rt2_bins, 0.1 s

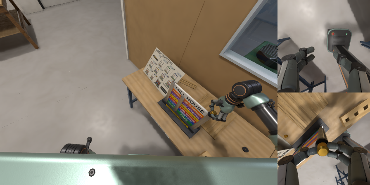R 382 -427 336, -6 6 -100, -100 4 6, 19, tips 0 -22 130, 12 15 130, -12 13 130. L 152 252 241, 0 3 -100, -4 -100 -3, 49, tips 0 34 146, 12 -32 146, -12 -32 146. Base. Camera 122 1 943, 55 1 -83, 2 -100 0

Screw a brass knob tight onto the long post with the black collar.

0 128 129 127 128 128 128 246 128 128 128 128 128 128 128 128 128 128 128 128 128 128 128 155 128 128 128 128 128 128 128 128 128 128 128 128
